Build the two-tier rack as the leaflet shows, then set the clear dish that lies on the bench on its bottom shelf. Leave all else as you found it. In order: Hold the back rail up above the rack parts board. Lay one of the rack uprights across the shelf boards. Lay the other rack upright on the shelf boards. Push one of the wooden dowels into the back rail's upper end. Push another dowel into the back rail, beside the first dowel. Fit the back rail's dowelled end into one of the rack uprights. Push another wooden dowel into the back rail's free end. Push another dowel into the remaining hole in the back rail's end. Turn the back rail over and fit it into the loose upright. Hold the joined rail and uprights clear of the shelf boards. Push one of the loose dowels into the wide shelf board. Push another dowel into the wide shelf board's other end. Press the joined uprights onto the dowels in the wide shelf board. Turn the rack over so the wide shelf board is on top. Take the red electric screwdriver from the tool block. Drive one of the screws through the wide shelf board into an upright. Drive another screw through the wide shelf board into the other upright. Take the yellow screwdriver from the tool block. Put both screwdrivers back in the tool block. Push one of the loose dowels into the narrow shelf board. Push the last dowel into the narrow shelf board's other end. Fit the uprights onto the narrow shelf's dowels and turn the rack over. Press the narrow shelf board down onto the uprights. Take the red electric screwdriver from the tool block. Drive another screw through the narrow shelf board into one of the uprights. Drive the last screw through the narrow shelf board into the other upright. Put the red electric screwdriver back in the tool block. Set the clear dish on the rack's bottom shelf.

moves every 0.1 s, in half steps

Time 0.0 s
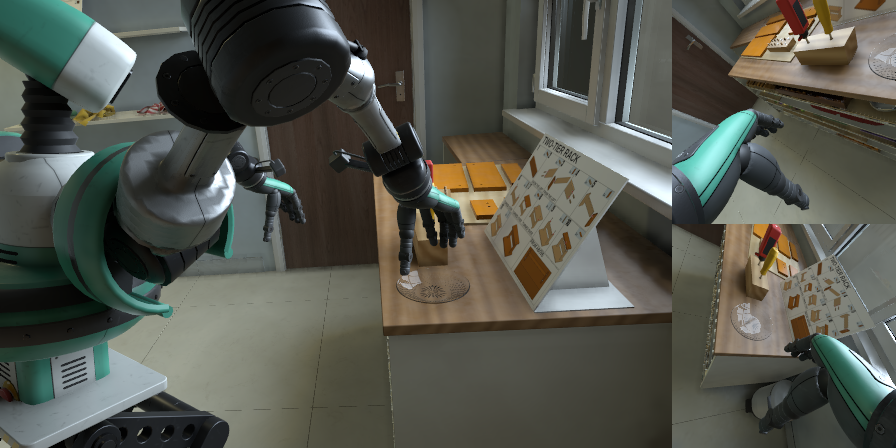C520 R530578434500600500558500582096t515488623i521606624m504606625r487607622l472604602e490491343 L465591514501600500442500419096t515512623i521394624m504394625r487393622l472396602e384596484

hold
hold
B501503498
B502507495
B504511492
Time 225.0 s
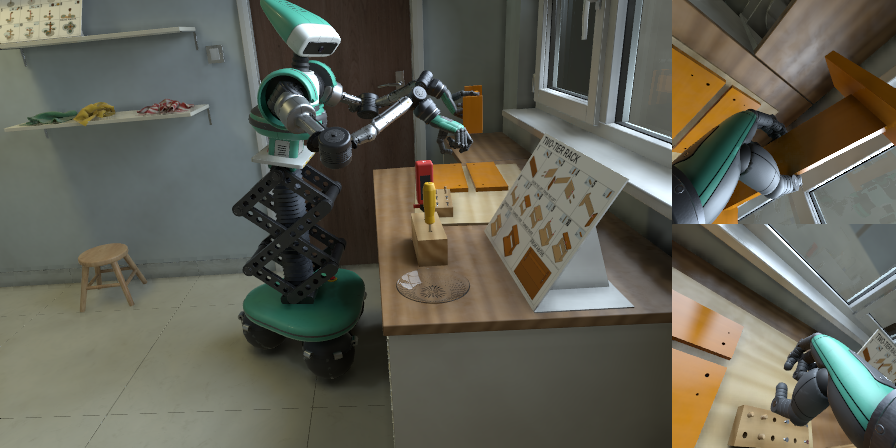C520 R592591640508599490591488459010t517529607i518565608m506543574r490540566l479539560e497569608 L634568745598500481500400500054t515488624i524420625m507419625r490457556l478458551e532570808

R555518435497564493500
R555516438497562493500
R552514440497558493500
R549514446497552493500
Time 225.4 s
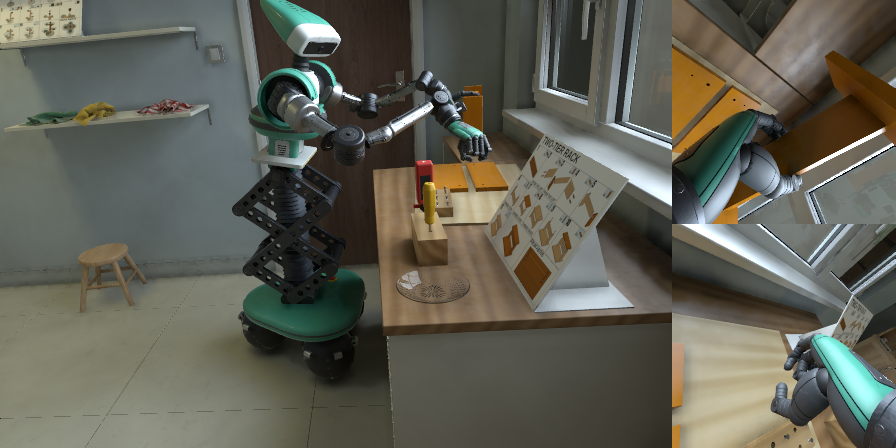C520 R604595626507599485563484424010t517529607i518565608m506543574r490540566l479539560e507570618 L634568745598500481500400500054t515488624i524419625m507419625r490457556l478458551e532570808

R544512449495548494500
R539510456496544495500
R533508461498540494500
R529508466498534494500
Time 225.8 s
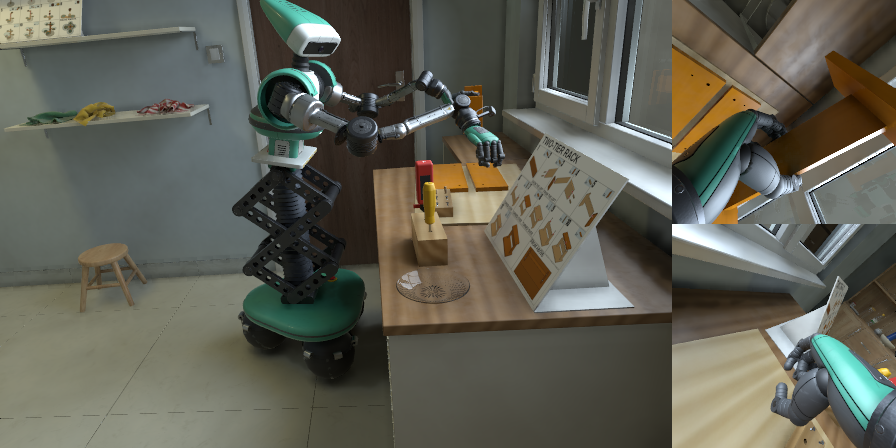C520 R612598616505598481535481408010t517529607i518565608m506543574r490540566l479539560e517566629 L634568745598500481500400500054t515488624i524420625m507419625r490457556l478458551e532570808

R524506473496528495500
R514502486497516497500
R505498496
hold
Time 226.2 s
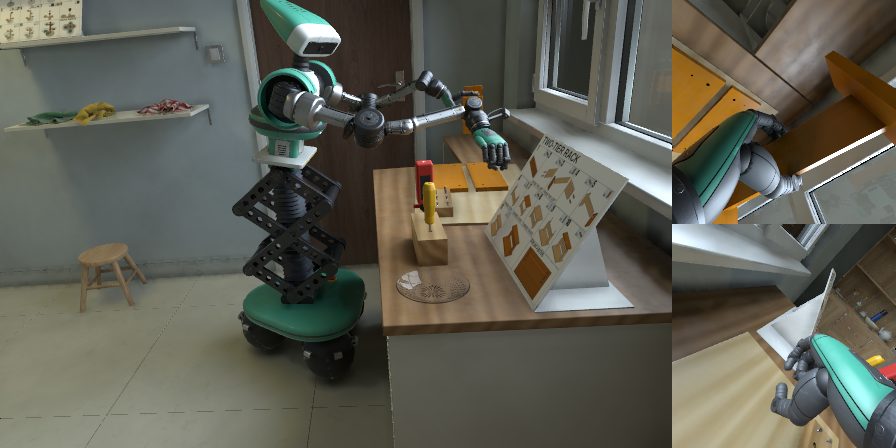C520 R616599612505598479522479405010t517529607i518565608m506543574r490540566l479539560e522562635 L634568745598500481500400500054t515488624i524419625m507419625r490457556l478458551e532570808

R500498500500500500500
hold
R498498501
hold
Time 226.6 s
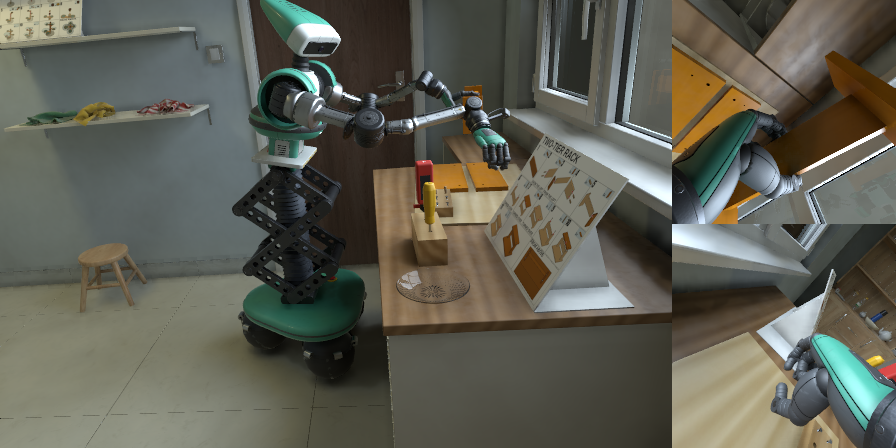C520 R616599612504598479522479405010t517529607i518565608m506543574r490540566l479539560e522562636 L634568745598500481500400500054t515488624i524419625m507419625r490457556l478458551e532570808

hold
L488498514502498506500
L478498530503496513500
L470498545504494517500
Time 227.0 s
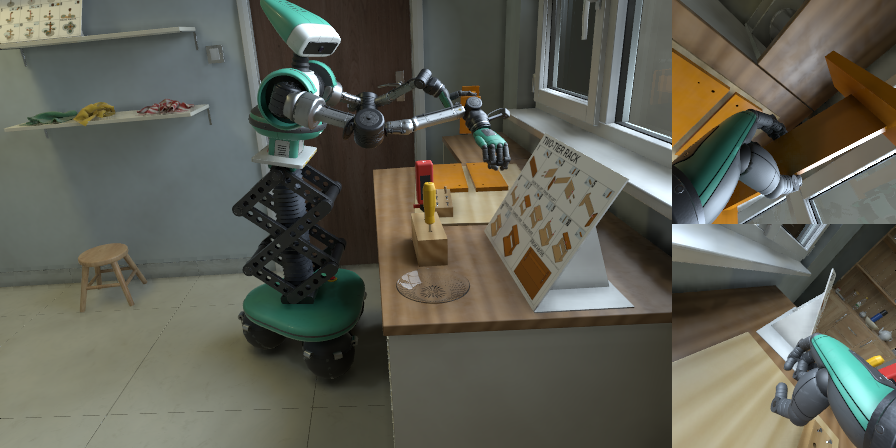C520 R616599612504598479522479405010t517529607i518565608m506543574r490540566l479539560e522562635 L631569750598506483506400499054t515488624i524419625m507419625r490457556l478458551e531569810

L465498552505494522500
L463500556506494523500
L462500559506492523500
L461502560507492525500
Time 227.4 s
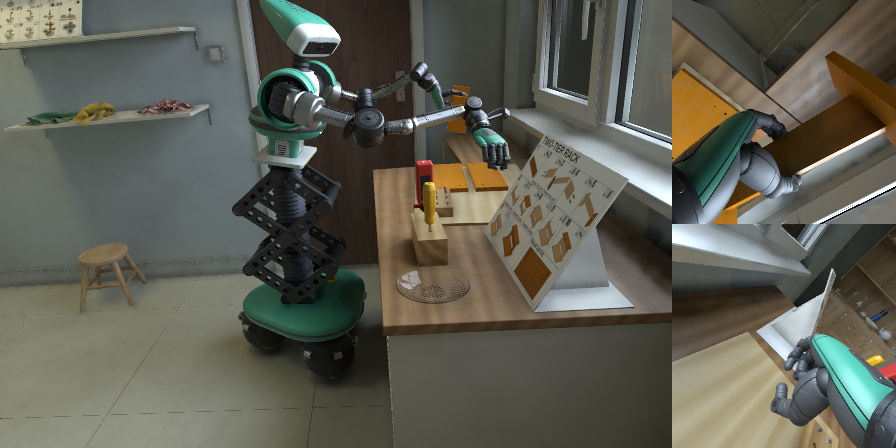C520 R616599612504598479522479405010t517529607i518565608m506543574r490540566l479539560e522562635 L623570762597523488523403495054t515488624i524419625m507419625r490457556l478458551e528565817

L461500560506492526500
L462500559506492526500
L462500559506492523500
L465500556506494523500
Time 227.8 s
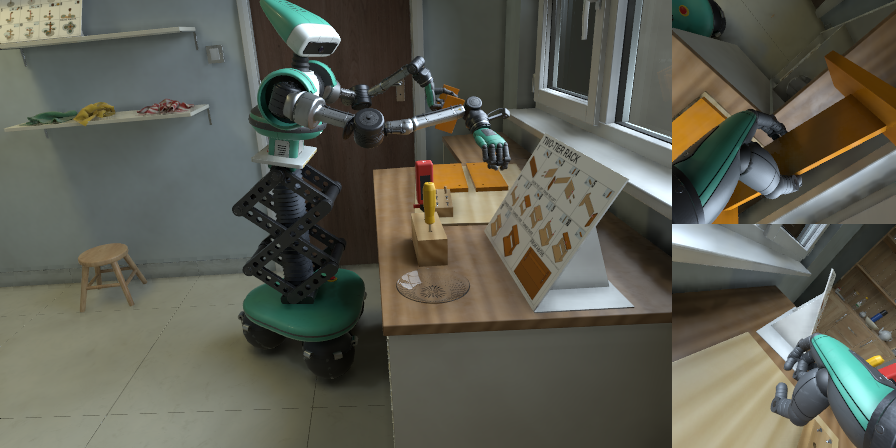C520 R616599612504598479522479405010t517529607i518565608m506543574r490540566l479539560e522562635 L615571775592540495540408492054t515488624i523420625m507419625r490457556l478458551e525561822

L466500553506494523500
L471500547503494520500
L474500541504494517500
L476500534504494515500
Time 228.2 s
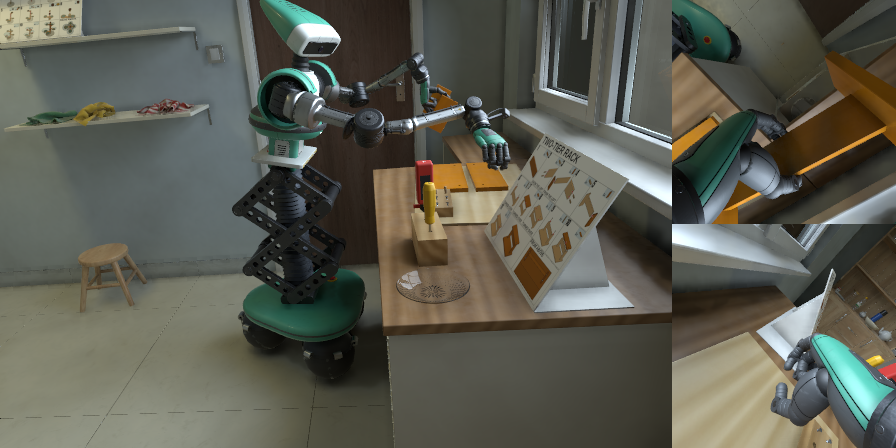C520 R616599612504598479522479405010t517529607i518565608m506543574r490540566l479539560e522562635 L609572784585552499552415491054t515488624i523420625m507419625r490457556l478458551e522559826

L481498528504496512500
L490500516502498509500
hold
hold
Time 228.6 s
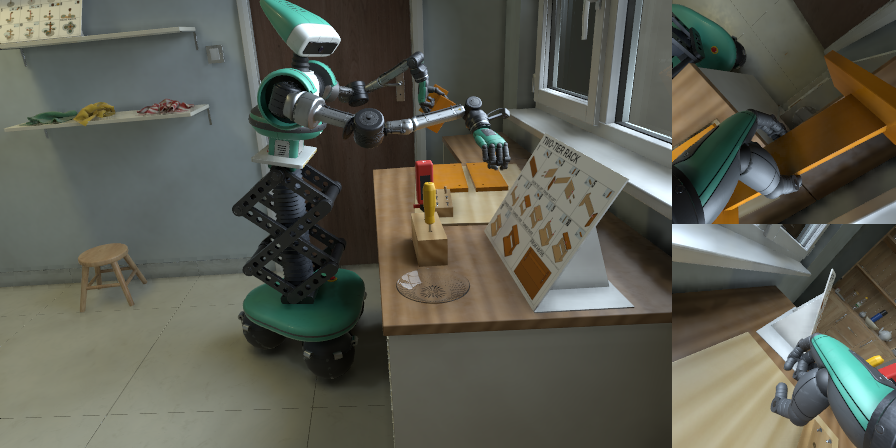C520 R616599612504598479522479405010t517529607i518565608m506543574r490540566l479539560e522562635 L607573787582557501556418491054t515488624i523420625m507419625r490457556l478458551e522558827

hold
R487500506501486502500t500501499i500501500 L503500495499500493500
R473504511503470503500t500503499i500498499m500500499r500500499l500500499e458530439 L508504491499500483500
R460506514504458505500t500501500i500499500m500500501r500500501l501500500 L513506487497500477500
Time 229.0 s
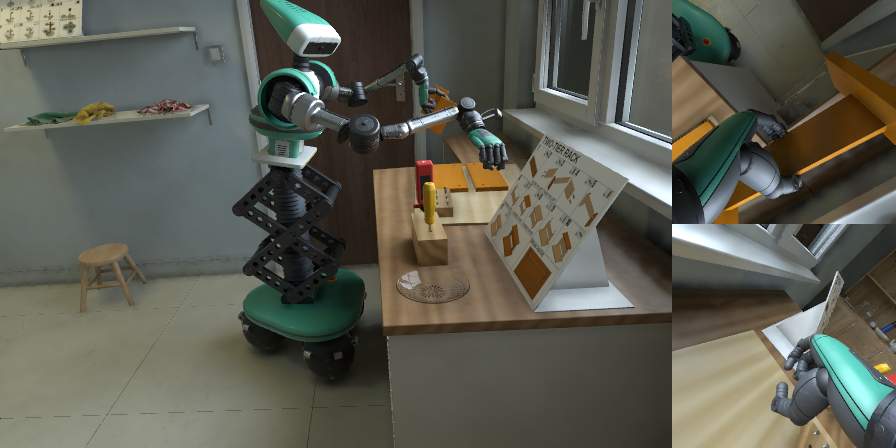C520 R612599614506598481536480409008t517531606i518564607m506543573r490540565l478539559e518566629 L609574786587550501550414492054t515488624i523420625m507419625r490457556l478458551e521558827

R455506518505450506500t500502499i500499499m500501500r500500499 L514504486497500474500
R448506521503444507500t500502499i500498499m500500497r500500497l500500498 L519506485496500473500
R445508524503438507500l500500497 L519510485495500471500
R443510525505436509500m500500497r500500497 L519510485496500470500
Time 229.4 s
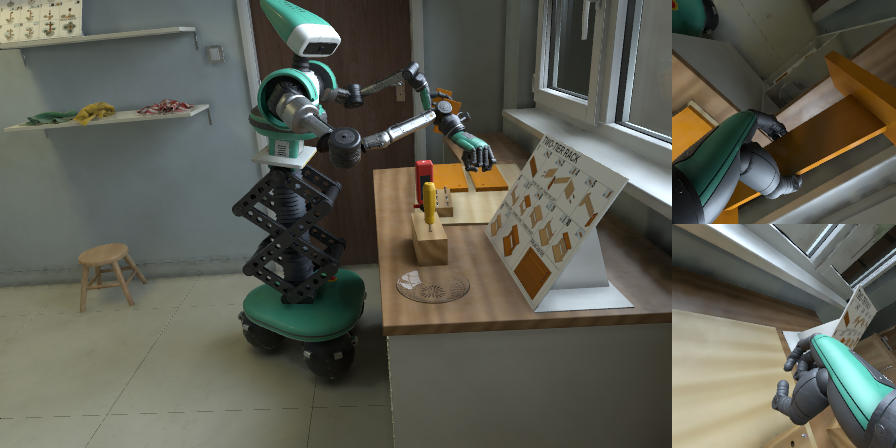C520 R602601619507599486571485431005t517533605i518562606m506543571r490540563l479539557e503571614 L614576783595531500531405495054t515488624i523419625m507419625r490457556l478458551e517560829

R443510525506436508500t500498501i499501501m500500502r500500502l500500502e423492436 L519508485497500471500
R443508525506436508500m500500502r500500502l500500502 L519510485496500473500
R445508524506436508500m500500502r500500502 L519510485496500473500
R445510524506438508500m500500502r500500502l501500501 L516508487497502477500
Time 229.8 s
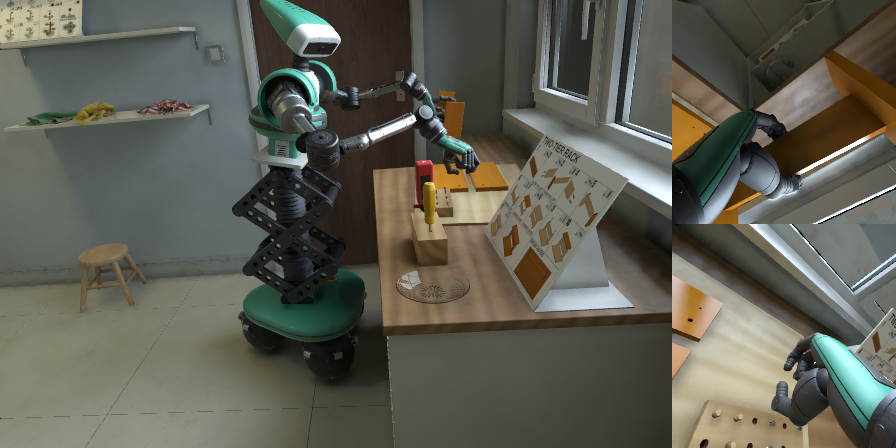C520 R590603624507599492595491470007t517531606i518564608m506543572r490540565l478539559e487569602 L618577780599512499512401498054t515488624i523419625m507419625r490457556l478458551e514563830

R446508523505438509500 L513506487498502478500
R451508522505442509500r500500501 L512506490498500481500
R455506521506448508500 L509504492499500486500
R458506518505452506500 L505500496499500493500
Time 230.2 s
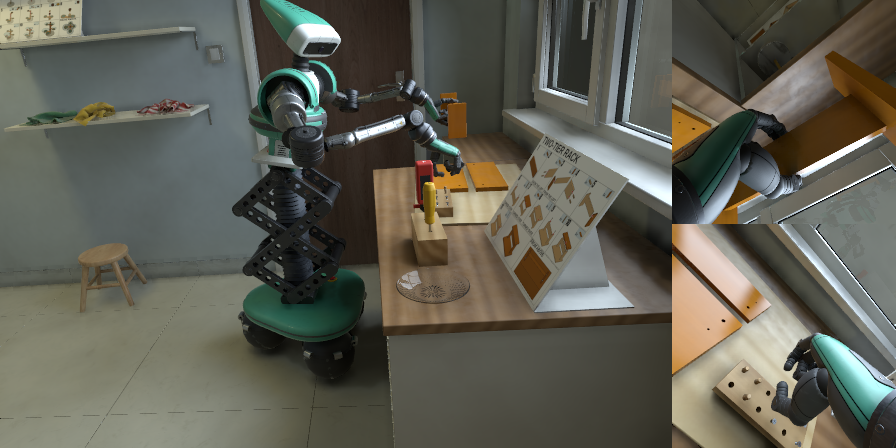C520 R580605629503600497600497509008t517531606i518564608m506543574r490540566l479539559e477564596 L621578778600500499500400499054t515488624i523419625m507419625r490457556l478458551e513565830

R463508517504456505500 L500498497
R468514515504462505500
R473524511504470505500
R484534505503482503500
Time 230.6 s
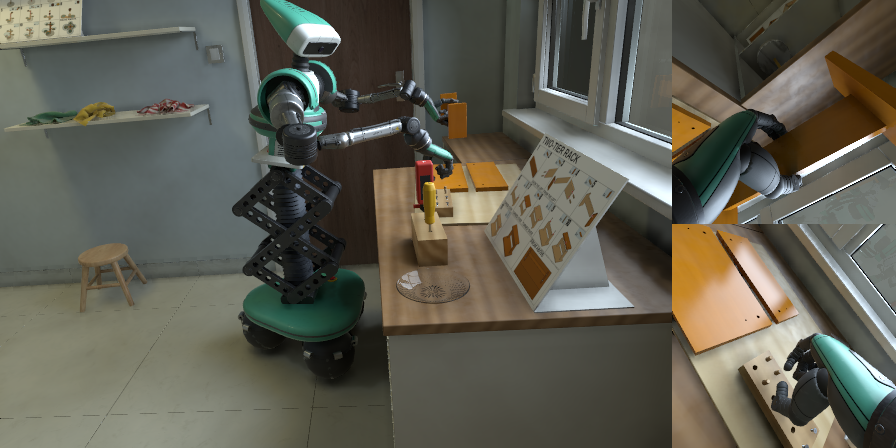C520 R574610632500600499594500534008t517531606i518564608m506543574r490540566l479539559e472561594 L621578777600499499499400500054t515488624i523419625m507419625r490457556l478458551e513565830

R493540501503492500500
R497526500
R498510501
hold
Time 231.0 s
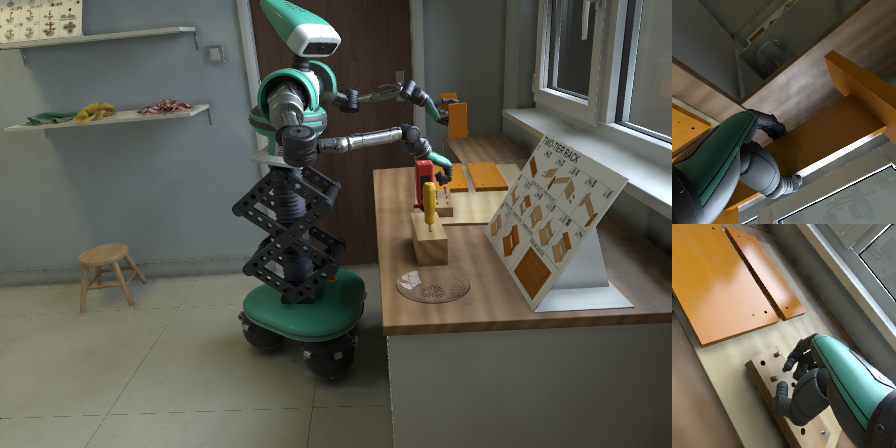C520 R573614633500600500593500536008t517531606i518564608m506543574r490540566l479539560e471563595 L621578777600499499499400500054t515488624i523419625m507419625r490457556l478458551e513565830

hold
R498510501
R500522503
R500524503
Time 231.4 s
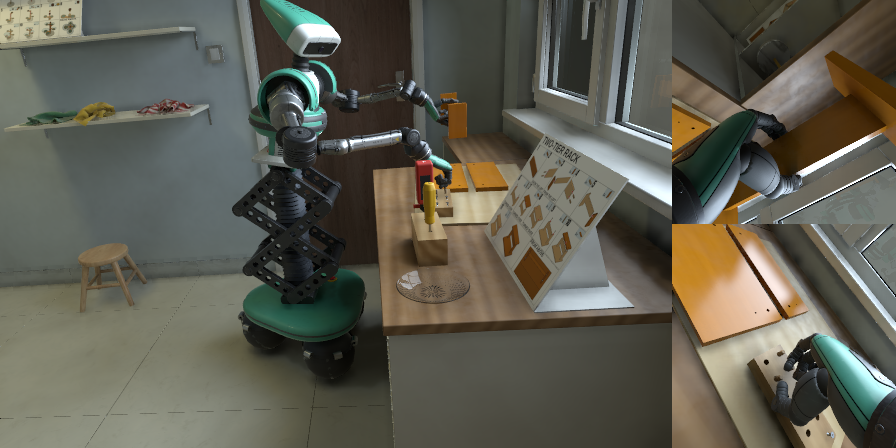C520 R573617633500600500593500536008t517531606i518564608m506543574r490540566l479539560e471564595 L621578778600499499499400500054t515488624i523419625m507419625r490457556l478458551e513565830

R500520500
R500514500
R500508500
hold
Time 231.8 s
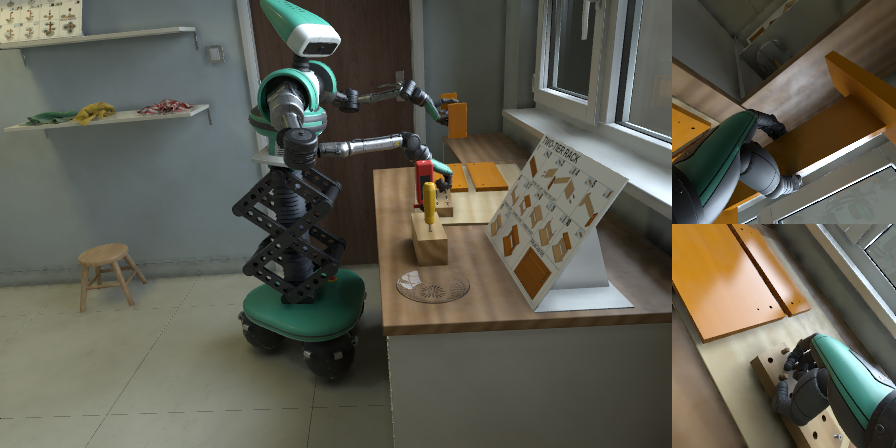C520 R574620633500600500593500536008t517531606i518564608m506543574r490540566l479539560e472565596 L621578778600499499499400500054t515488624i523419625m507419625r490457556l478458551e513565830

hold
hold
R498498501
Rt500502500i500498500
Rt500505500i500496500
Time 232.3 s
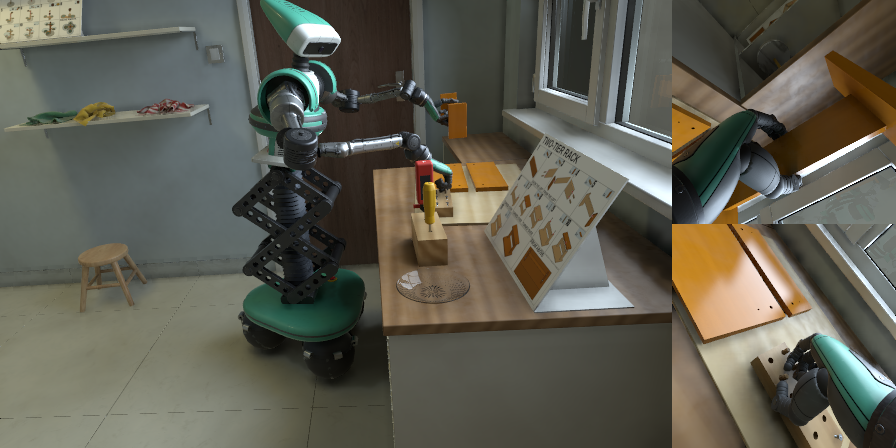C520 R574620633500600500593500536006t517532606i518563608m506543574r490540566l479539560e472565596 L621578778600499499499400500054t515488624i523419625m507419625r490457556l478458551e513565830

R497500500
Ri500496500
Ri500496500
R500498500t500501500i500496500
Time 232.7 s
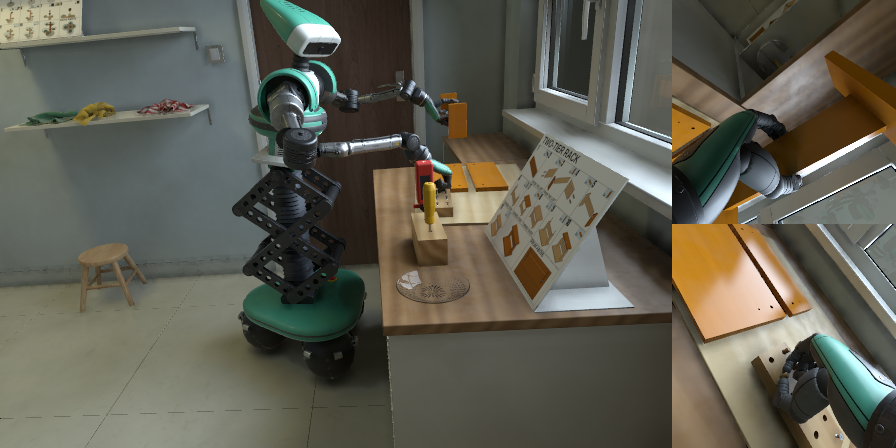C520 R573620633500600500593500536000t517536606i518558608m506543574r490540566l479539560e472565596 L621578778600499499499400500054t515488624i523419625m507419625r490457556l478458551e513565830

Rt500501500i500496500
Rt501500500i500500499
Rt501500499i501498498m500500499r500500499l500500499
Rm500500497r500500497l500500498
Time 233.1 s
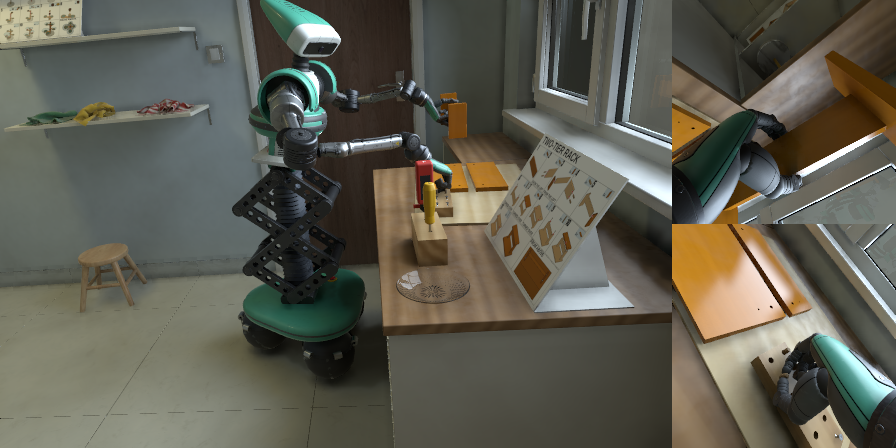C520 R573620633500600500593500536000t518536606i519557607m506543573r490540566l479539559e472565596 L621578778600499499499400500054t515488624i523419625m507419625r490457556l478458551e513565830

Rt500501499l500500497
Ri500498500m500500497r500500497
Rm500500497r500501498l500501498
Rr500501498
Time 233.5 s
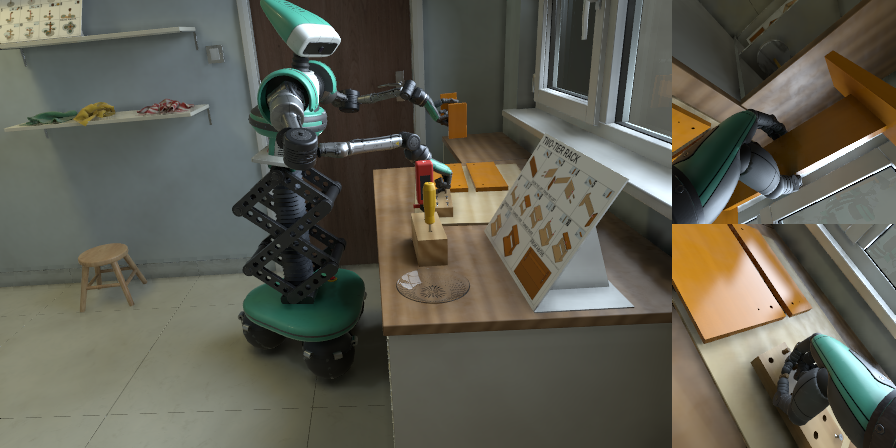C520 R573620633500600500593500536000t518536606i519556608m507543569r490541562l478540556e472565596 L621578778600499499499400500054t515488624i523419625m507419625r490457556l478458551e513565830

Rt500502499
hold
hold
hold
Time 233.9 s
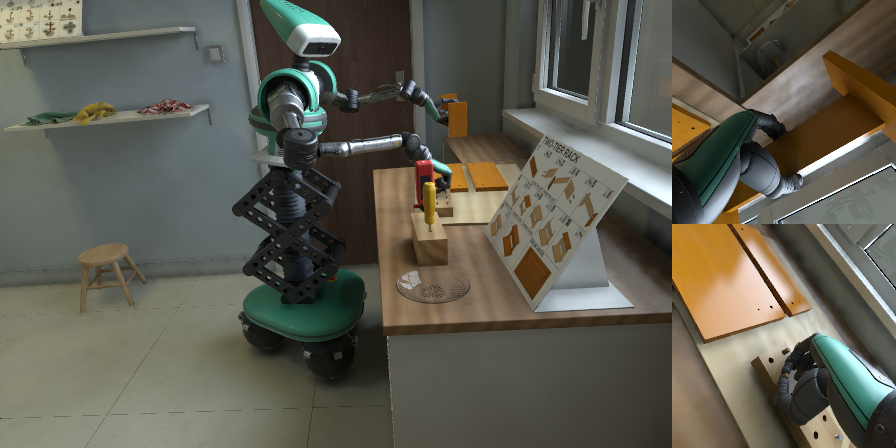C520 R573620633500600500593500536000t518536606i519556608m507543569r490541561l478540556e472565596 L621578778600499499499400500054t516488624i523419625m507419625r490457556l478458551e513565830

R498496501
R498494501
R499492498
R499488498
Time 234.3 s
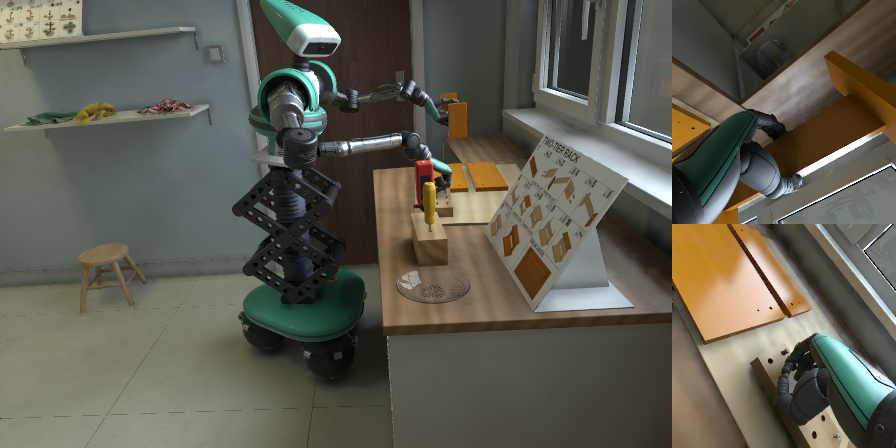C520 R573619633500600500593500536000t518536606i519556608m507543569r490541561l478540556e472565596 L621578778600499499499400500054t516488624i523419625m507419625r490457556l478458551e513565830

R500482500 Lt501471494i500516498m499516496
R500478500
R498478501
R498484501
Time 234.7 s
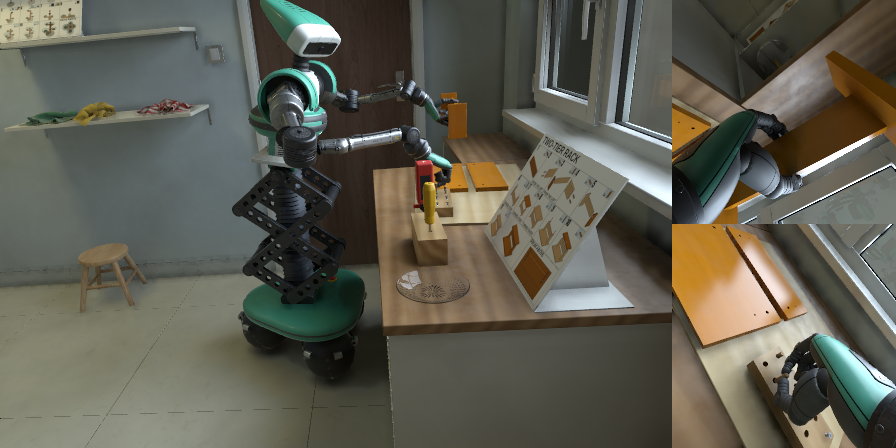C520 R573615633500600500593500536000t518536605i519556608m507543569r490541561l478540556e472564595 L621578778600499499499400500054t515488624i525419625m506419625r490457556l478458551e513565830

hold
hold
hold
R499486506
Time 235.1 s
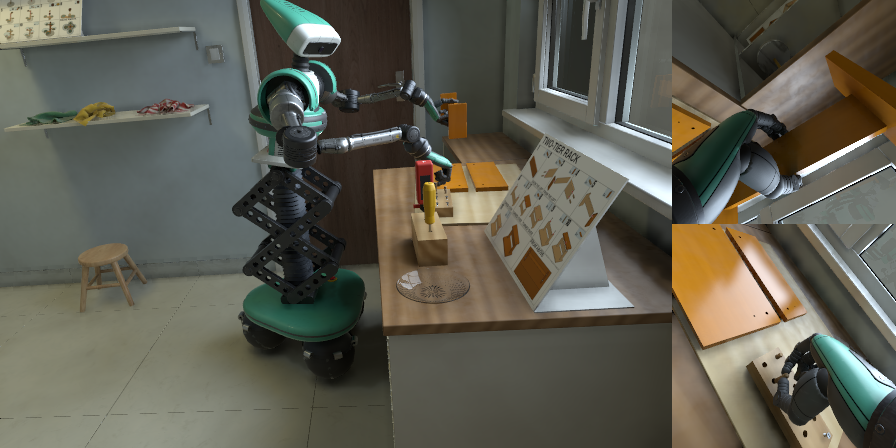C520 R573614633500600500593500536000t518536605i519556608m507543569r490541561l478540556e472563595 L621578778600499499499400500054t515488624i525419625m506419625r490457556l478458551e513565830

R501476517500498500500
R503478536500494500500e517500505
R507490553502490499500e523510510
R509498562500490497500e528518513
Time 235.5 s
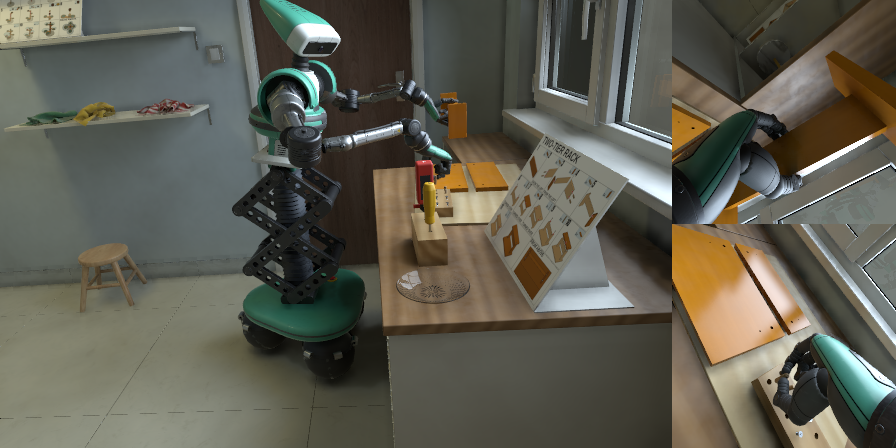C520 R575611642501600501591499540000t518536605i519556608m507543569r490541561l478540556e475564596 L621578778600499499499400500054t515488624i525419625m506419625r490457556l478458551e513565830

R511504565500490497500
R517506563502490499500
R522510559502492499500
R524514558502494499500
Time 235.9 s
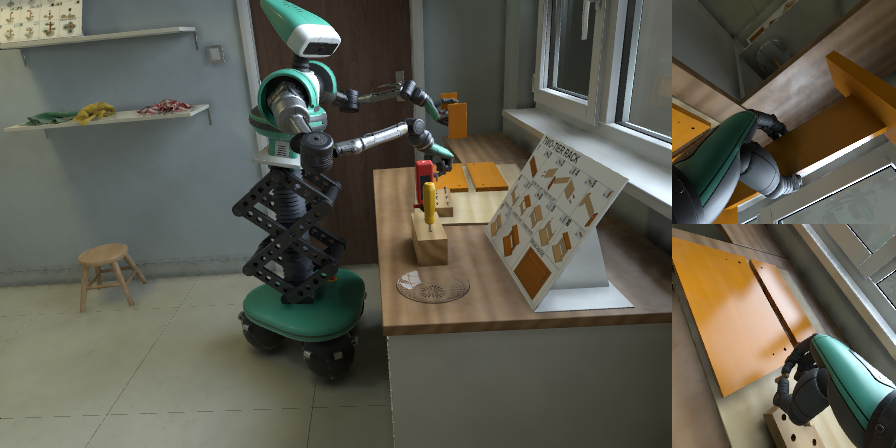C520 R579613655502600501589498546000t518536605i519556608m507543569r490541561l478540556e482570601 L621578778600499499499400500054t515488624i525419625m506419625r490457556l478458551e513566830

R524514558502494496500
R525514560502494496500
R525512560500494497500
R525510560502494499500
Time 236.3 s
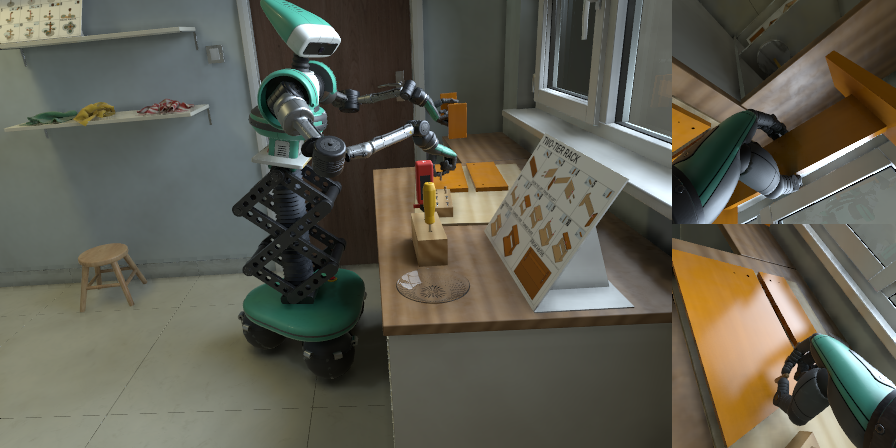C520 R585616668503600502586496550000t518536605i519556608m507543569r490541561l478540556e491575607 L621578778600500499500400500054t515488624i525419625m506419625r490457556l478458551e513566830

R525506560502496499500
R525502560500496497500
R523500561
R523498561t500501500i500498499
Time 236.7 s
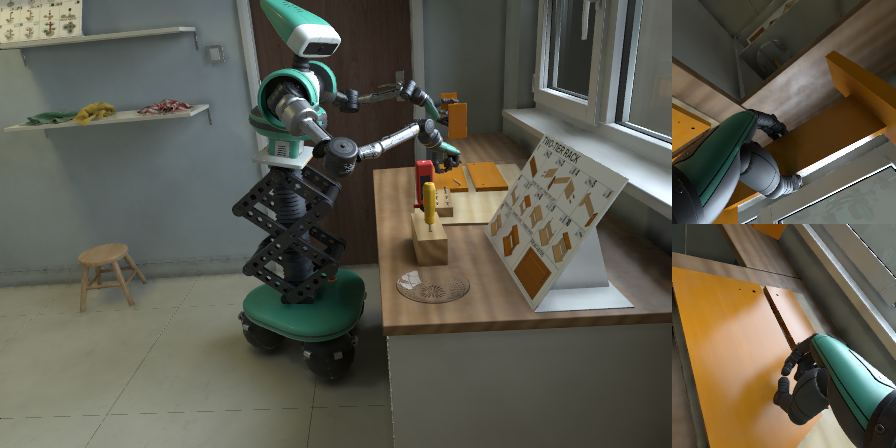C520 R590617681504600503585495552000t518537605i519555607m507543568r490541561l478540556e499578616 L621578778600500499500400500054t515488624i525419625m506419625r490457556l478458551e513566830

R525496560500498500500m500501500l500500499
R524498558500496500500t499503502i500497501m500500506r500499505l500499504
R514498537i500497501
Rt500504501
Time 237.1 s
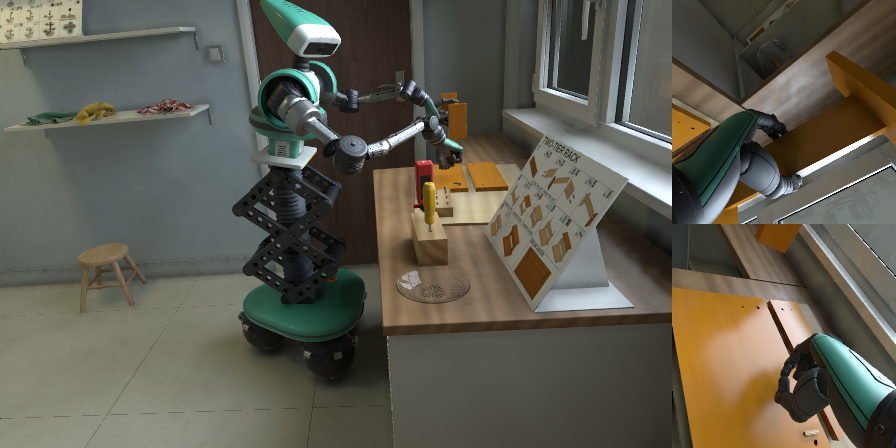C520 R594617691503600503584496554000t517539607i519552608m507543574r490540566l478539559e506579624 L621578778600500499500400500054t515488624i525419625m506419625r490457556l478458551e513566830

Rt500501499i500499499
R499498498t501502498i501497498m500501499r500501499l501500499
R501496492493496495500t500500498i500499498
R502494478486490488500t500496500i499505500l501500500
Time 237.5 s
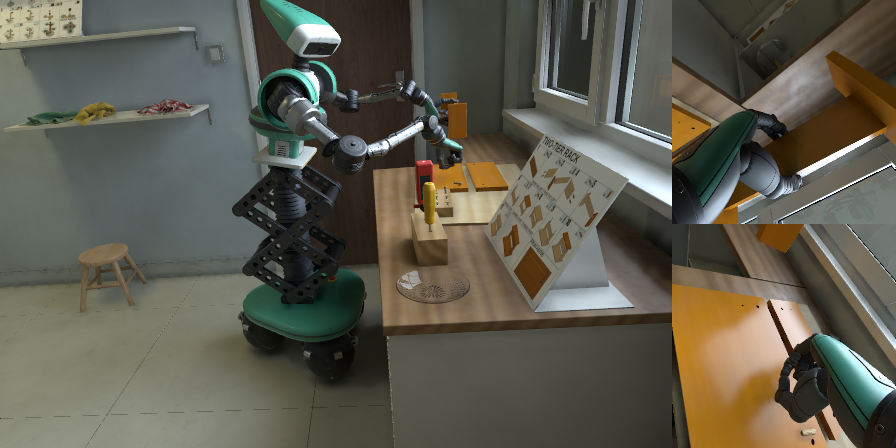C520 R595616689506600500583495556000t517539606i519552607m507544573r490541565l479539559e506579624 L621578778600499499499400500054t515488624i525419625m506419625r490457556l478458551e513566830

R502490465478484482500t500491500i498511500m500500501r500500501l500500501
R503488459474482477500t500491501i498511500
R505488455472480474500i499507500
R504490453470480475500
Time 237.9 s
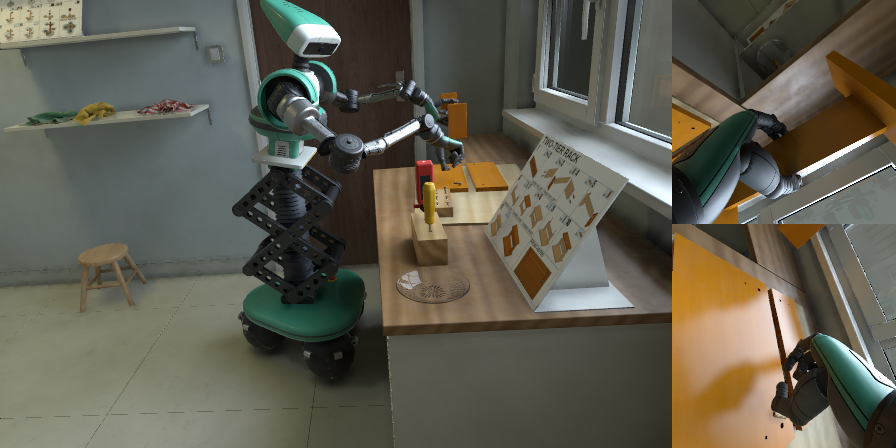C520 R596614680524596482574494567009t517530607i518564607m507544574r490540566l479539560e503577619 L621578778600499499499400500054t515488624i525419625m506419625r490457556l478458551e513566830

R503490456471480477500 Lt503471494i498517497
R503490459474482477500
R503492462475484479500
R504496463478486482500
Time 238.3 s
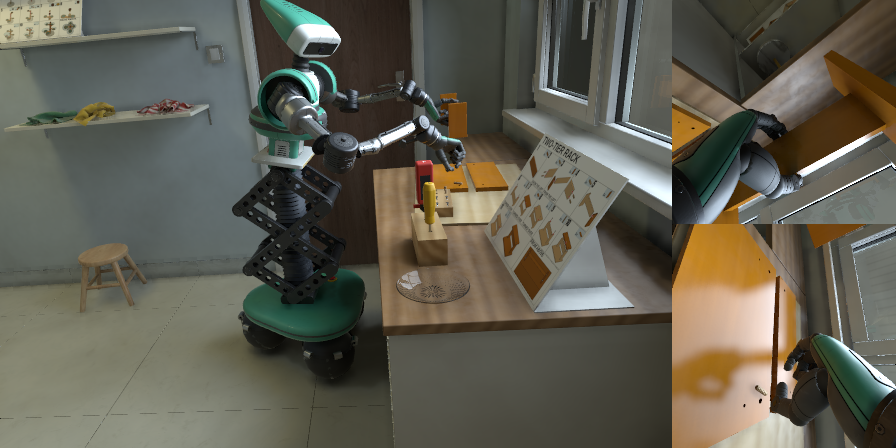C520 R598612670542585469564497577009t517530607i518564608m507544574r490540566l479539560e499574613 L621578778600499499499400500054t516488624i524419625m506419625r490457556l478458551e513566830

R508502468482488484500
R507512471486488488500
R507520479491492492500
R508524488
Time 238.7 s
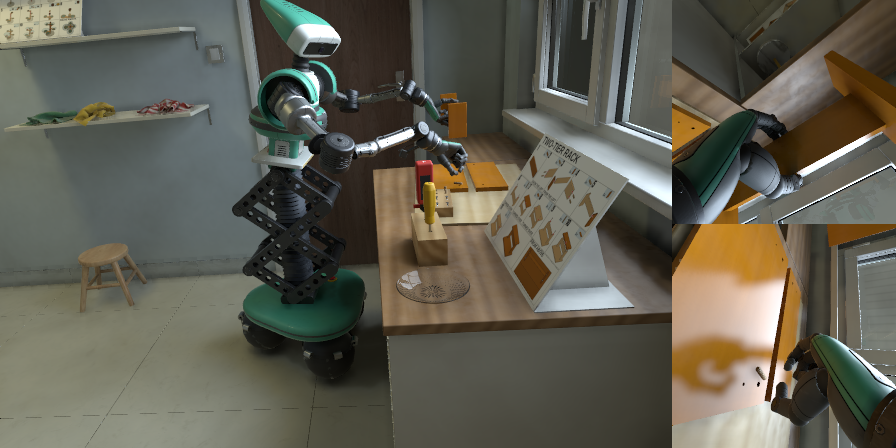C520 R600615665550579465558500582009t517530607i518564608m507544574r490540566l479539560e496574610 L621578778600499499499400500054t516488624i524419625m506419625r490457556l478458551e513566830

R507518492
R503506497
hold
Lt501471495i498517498m500516497
Rt500501499i500499500
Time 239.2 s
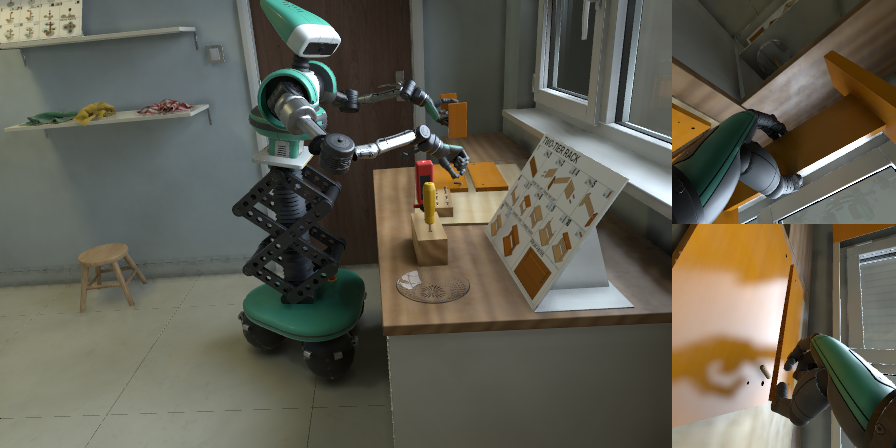C520 R601616664550579465558500582009t517530607i518564608m507544574r490540566l479539560e496574611 L621578778600499499499400500054t516488624i524419625m506419625r490457556l478458551e513566830

R494508502t500502499
R489518506498496501500t500501500
R488524507t500501500i500499500
R491522505t500502499i500498499m500500498r500500497l500500498
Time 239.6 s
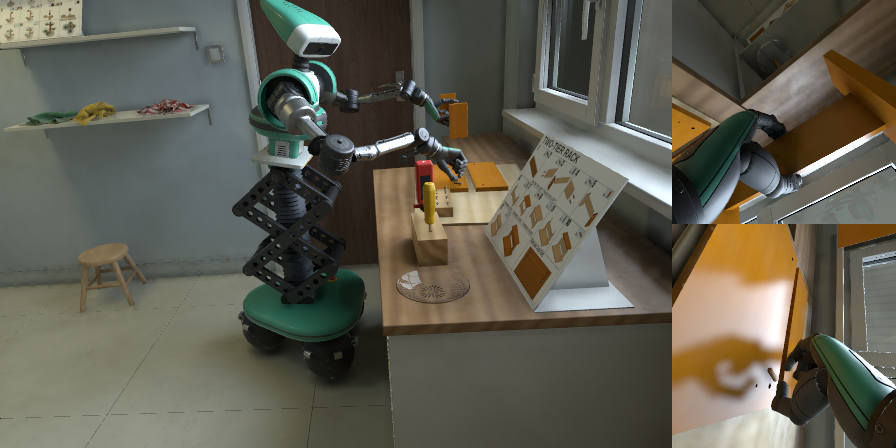C520 R599620665550579465557501582007t517531606i518563608m507544574r490540566l479539560e496575611 L621578778600499499499400500054t515488624i524419626m507419626r490457556l478458551e513566830

R494518505500498500500m500500497
R498514501t500500501i500500501m500500501r500500501l500500501
Rt500499501i500501501r500500502
R498502501
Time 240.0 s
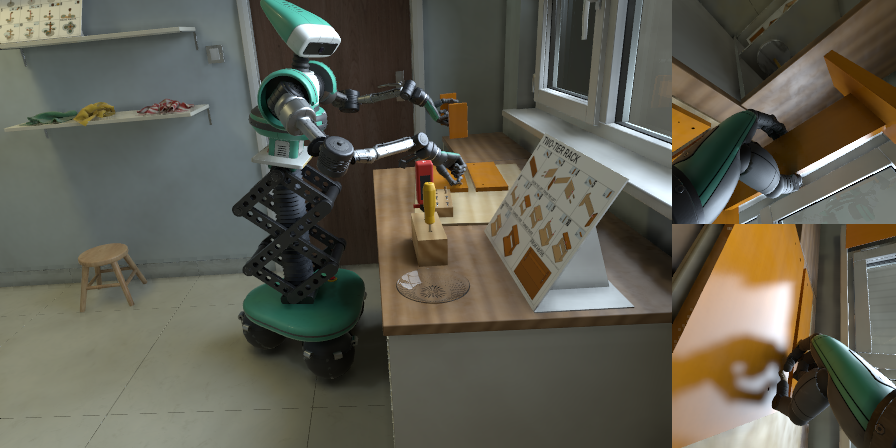C520 R599623666551579465556501583006t517532606i518562608m507544574r490540566l478539560e495576611 L621578778600499499499400500054t515488624i524419626m507419626r490457556l478458551e513566830

R498500501
hold
hold
hold
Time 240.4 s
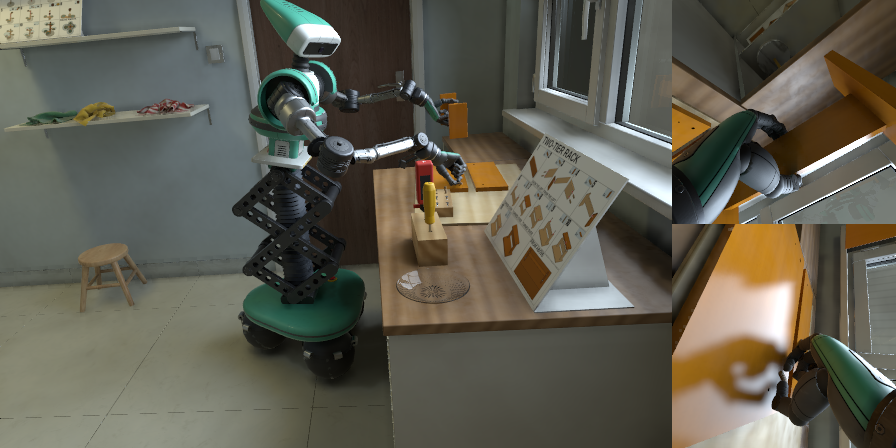C520 R599623666551579465556501583006t517532606i518563608m507544574r490540566l478539560e495577611 L621578778600499499499400500054t515488624i524419626m507419626r490457556l478458551e513566830

hold
hold
R499502498
Rt500504500i500496500
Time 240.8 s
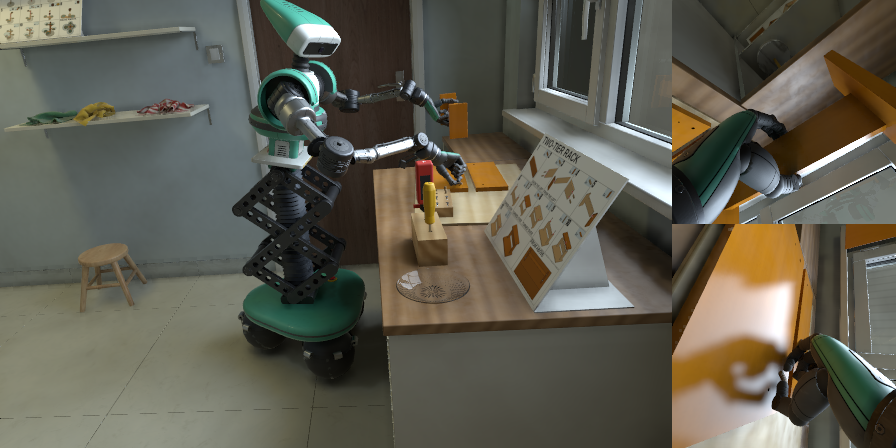C520 R599623666551579465556500583006t517532606i518563608m507544574r490540566l478539560e495577611 L621578778600499499499400500054t515488624i524419626m507419626r490457556l478458551e513566830

Rt500505500i500495500
hold
Ri500495500
R499502498
